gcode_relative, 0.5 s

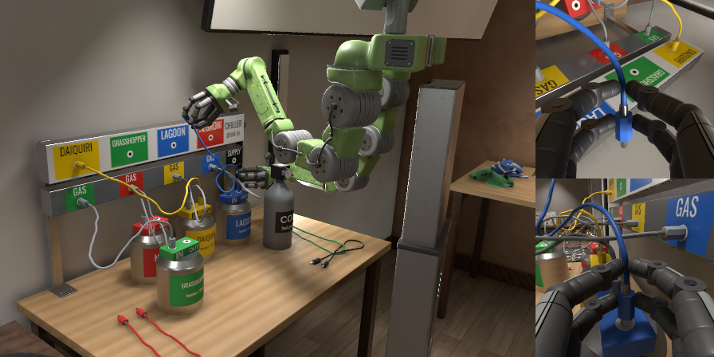R 575 -141 235, 46 89 3, 89 -46 4, 1, tips 18 -7 147, 18 11 148, -18 14 146, -18 -12 146. L 617 122 489, 55 56 -62, 5 71 70, 2, tips 18 7 148, 18 -11 148, -18 -14 146, -18 13 146. Base. Camera -260 1429 767, 40 -87 -28, -90 -43 4

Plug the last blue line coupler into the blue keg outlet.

T1 G91 G1 X-0.1 Y0.2 Z-6.2 A0.0 B0.0 C0.0 S0.0
T2 G91 G1 X-0.5 Y0.4 Z0.2 A0.0 B0.0 C0.0 S0.0
